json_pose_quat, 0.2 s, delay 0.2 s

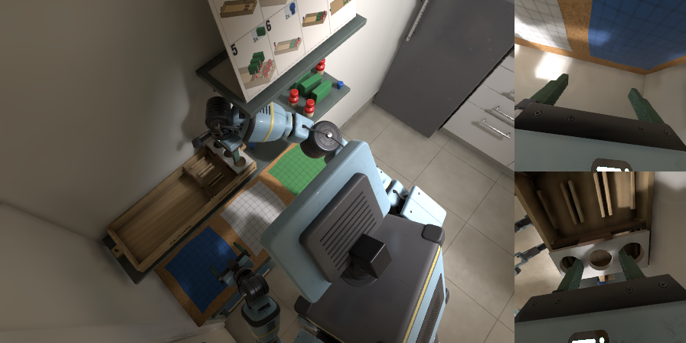R 628 -128 1138, 0 -1 -100, 98 -21 0, 61. L 501 140 856, 80 -17 -57, 20 98 -1, 110. Base. Camera 253 212 1978, 27 -35 -90, -84 -54 -4
{"right": {"position": [0.628, -0.128, 1.138], "rotation": [0.003, 0.777, 0.629, -0.005], "gripper": 0.061}, "left": {"position": [0.501, 0.140, 0.856], "rotation": [0.460, 0.088, 0.882, -0.050], "gripper": 0.110}, "base": [0.000, 0.000, 0.000]}

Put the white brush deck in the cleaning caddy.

{"right": {"position": [0.630, -0.127, 1.135], "gripper": 0.056}}
